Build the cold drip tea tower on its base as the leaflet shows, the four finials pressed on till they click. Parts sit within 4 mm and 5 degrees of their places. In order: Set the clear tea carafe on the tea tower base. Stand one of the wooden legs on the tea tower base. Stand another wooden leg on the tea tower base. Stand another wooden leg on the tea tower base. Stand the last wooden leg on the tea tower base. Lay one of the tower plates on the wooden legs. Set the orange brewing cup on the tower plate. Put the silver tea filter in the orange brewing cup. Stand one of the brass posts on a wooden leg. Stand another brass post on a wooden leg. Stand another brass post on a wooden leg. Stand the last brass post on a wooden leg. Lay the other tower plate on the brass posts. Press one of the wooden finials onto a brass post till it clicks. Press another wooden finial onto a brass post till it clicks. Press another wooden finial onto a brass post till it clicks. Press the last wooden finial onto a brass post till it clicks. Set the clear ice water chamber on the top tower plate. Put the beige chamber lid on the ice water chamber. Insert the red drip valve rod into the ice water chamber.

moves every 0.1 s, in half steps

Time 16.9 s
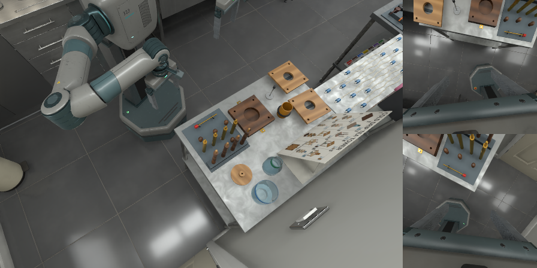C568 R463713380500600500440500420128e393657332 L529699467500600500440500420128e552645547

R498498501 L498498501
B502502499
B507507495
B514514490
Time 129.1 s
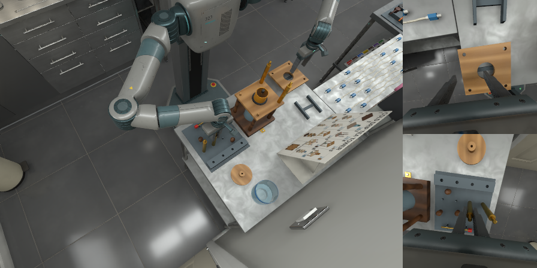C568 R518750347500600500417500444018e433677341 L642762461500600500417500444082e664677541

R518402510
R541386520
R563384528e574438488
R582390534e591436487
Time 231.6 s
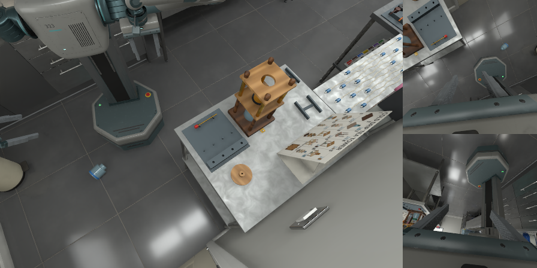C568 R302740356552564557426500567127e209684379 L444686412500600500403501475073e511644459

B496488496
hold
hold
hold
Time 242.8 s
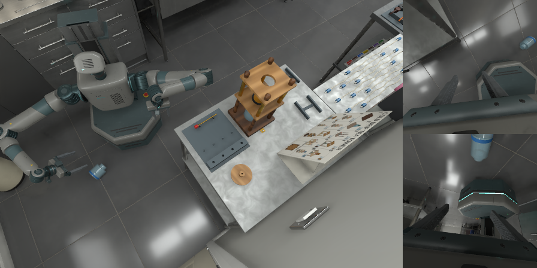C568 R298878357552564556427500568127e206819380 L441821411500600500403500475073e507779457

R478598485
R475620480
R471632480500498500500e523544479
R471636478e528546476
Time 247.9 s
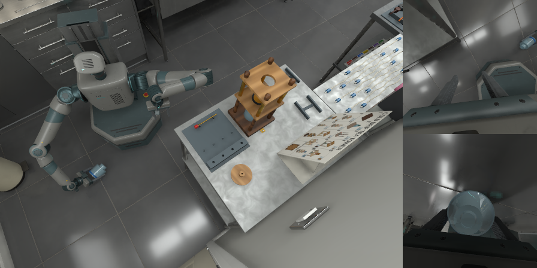C568 R295969359549564559423500564099e233864370 L441821411500600500403500475073e507779457

R506428501
R514398500498500500500
R523378497492496503500
R533370497481490503500
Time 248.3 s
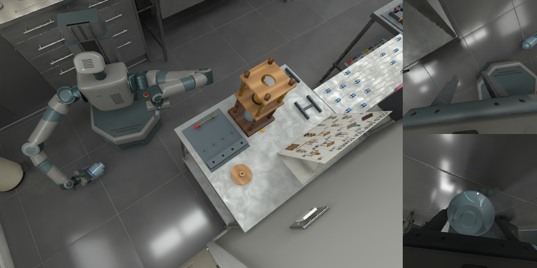C568 R296956359548566558423500564099e226854371 L441821411500600500403500475073e507779457

R545370498473486504500e456406496
R553372498467482505500
R559374498465482507500
R563376497463482507500
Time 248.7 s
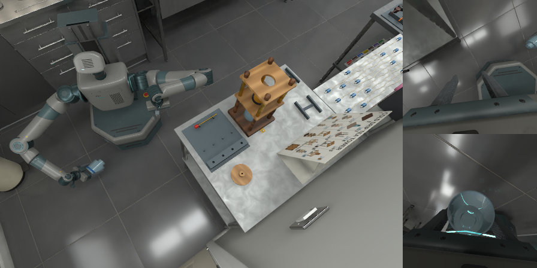C568 R304935358541577549418508556099e219839370 L441821411500600500403500475073e507779457

R565378495463482507500
R567378496463482507500
R568378494465480507500e519440468
R568378494465480507500e526436463
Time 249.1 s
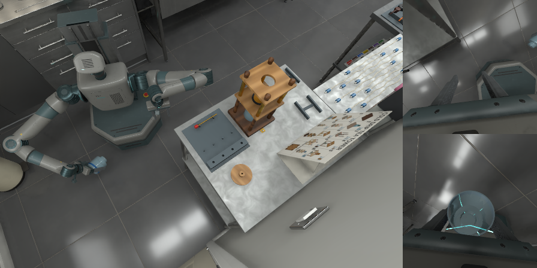C568 R315916357533587535412515545099e219829367 L441821411500600500403500475073e507779457

R568378494465480507500e534436459
R568378494463482507500e545436456
R568376494463482507500e553432453
R568376494463482507500e560430452
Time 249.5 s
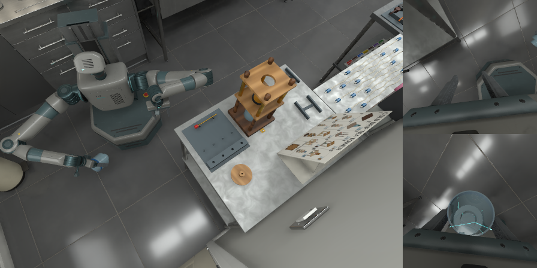C568 R326896356526594520407519532099e226818360 L441821411500600500403500475073e507779457

R568376494463482507500e570424452
R568376494463482507500e580416453
R570376494463480507500
R570374494463480507500
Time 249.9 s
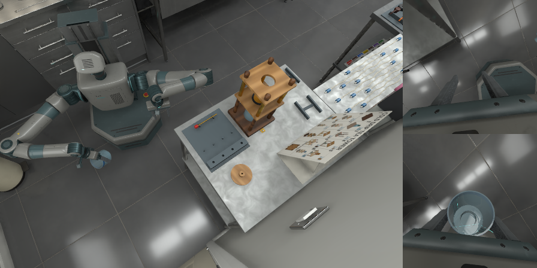C568 R337877355521598502404521518099e238805352 L441821411500600500403500475073e507779457

R570374494463480507500
R568372494463482507500
R568372494462482509500e597390484
R570372494462482509500e598388492
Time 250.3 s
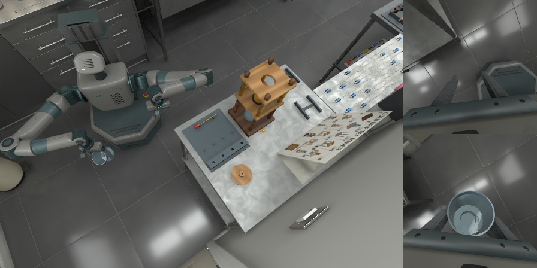C568 R348856354518597483402519503099e253789348 L441821411500600500403500475073e507779457

R570372494462482509500e597388502
R570372494463482507500e591394511
R570370494463482507500e586398519
R570370494463480507500e583402526
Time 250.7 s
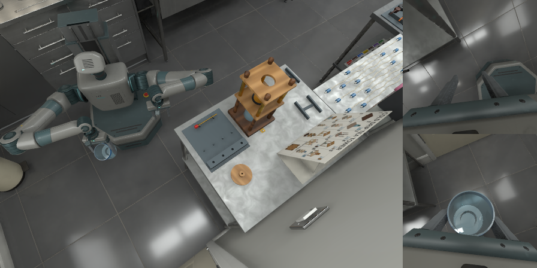C568 R359836353517592465402514489099e268771349 L441821411500600500403500475073e507779457

R572368494463482507500e580404532
R570370494463482507500e575410537
R568374494463482507500e569416540
R563382495465484507500
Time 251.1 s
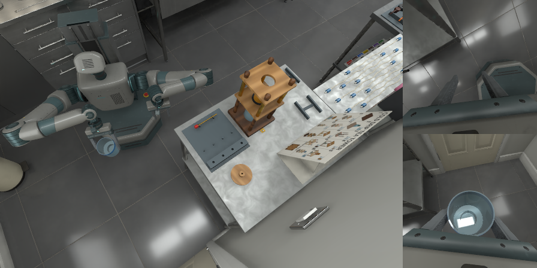C568 R371815352517584449403506477099e281756355 L441821411500600500403500475073e507779457

R551406497471486504500
R536430499479490503500
R518460499
R508480499
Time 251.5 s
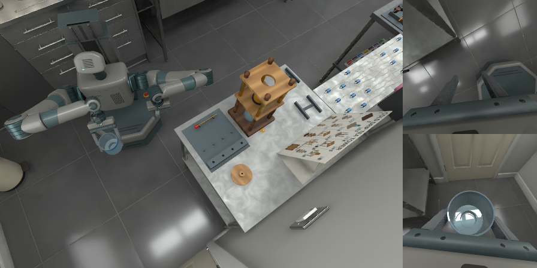C568 R378802351519577439404500470099e287748359 L441821411500600500403500475073e507779457

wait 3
R498498502
hold
R495498503
hold
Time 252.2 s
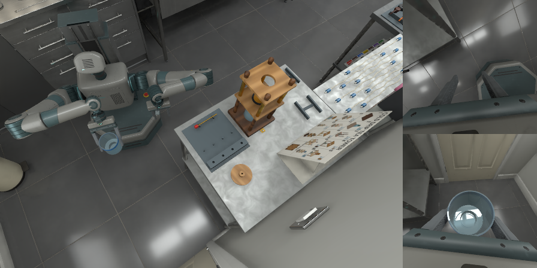C568 R378802351519577439405500470099e287748360 L441821411500600500403500475073e507779457

hold
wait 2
R498496500 L500496502
R498492500 L500492502
R498484502e500488500 L500484502e500488500
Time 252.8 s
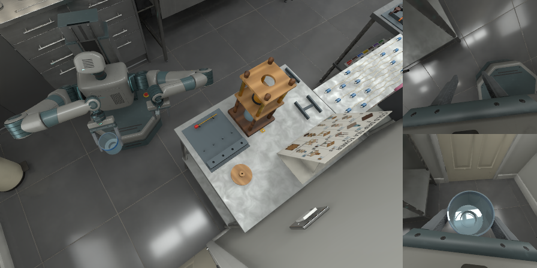C568 R378801351519577439405500470099e287748360 L442821412500600500403500475073e507779457

R498476502e500478500 L498476500e500478498
R498466502e500466498 L498468500e500466498
R498460502e500460498 L498460500e500460498
R498452502e500454498 L498452502e500454498
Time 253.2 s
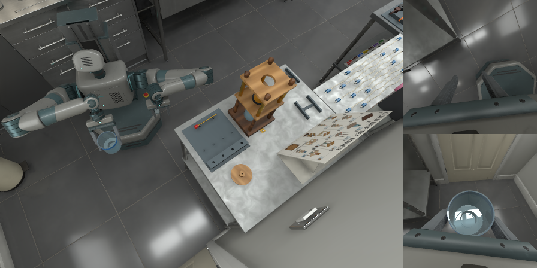C568 R378798351519577439405500470099e287743360 L441817411500600500403500475073e507775457

R498444502e500450498 L498444502e500448498
R498436502e500444500 L498436502e498442498
R498430502e500442502 L498430502e498440498
R498432502e500442502 L498432500e498442498
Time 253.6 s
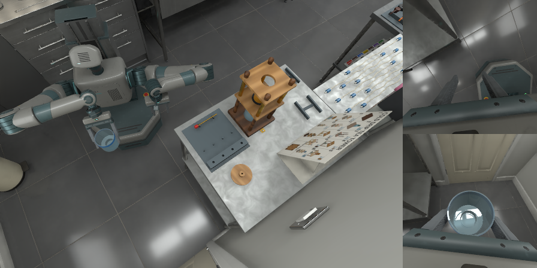C568 R378788351519577439405500470099e287734360 L441807412500600500403500475073e507766457

R500438500e500446500 L498438500e500444498
R500442500e500446498 L498444500e500446498
R500440500e500446498 L500442502e500444498
R498440502e500444498 L500440502e500444498
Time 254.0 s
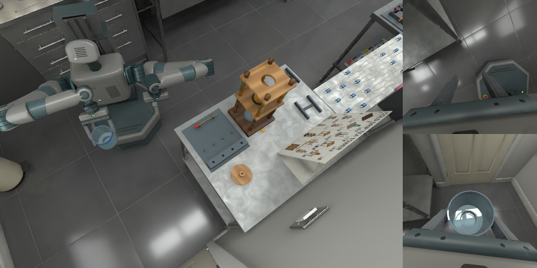C568 R378778351519577439405500470099e287725360 L441797411500600500403500475073e507756457

R498440502e500444498 L498438502e500442500
R498442502e500444498 L498442502e500444498
R498442502e500444498 L498442502e500444498
R498440502e500444498 L498440502e500444498
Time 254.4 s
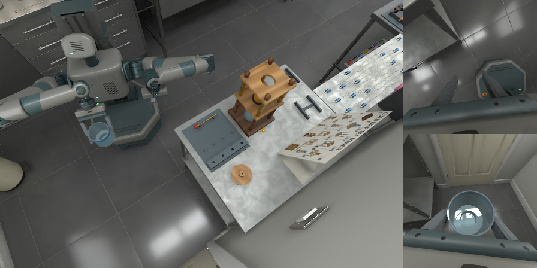C568 R378769351519577439405500470099e287716360 L441788411500600500403500475073e507747457

R498440502e500444498 L498442500e500444500
R498438502e500444500 L498440500e500442500
R498440502e500446500 L498442500e500444498
R498442502e500446498 L498442502e500446498
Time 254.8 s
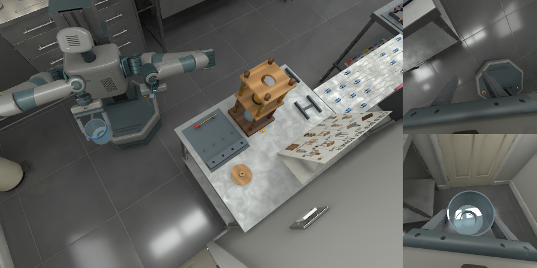C568 R378760351519577439405500470099e287706360 L441780411500600500403500475073e507738457

R498444502e500446498 L498444502e500446498
R498444502e500446498 L498444502e500446498
R498442502e500446498 L498442502e500446498
R498442502e500446498 L498442502e500446498
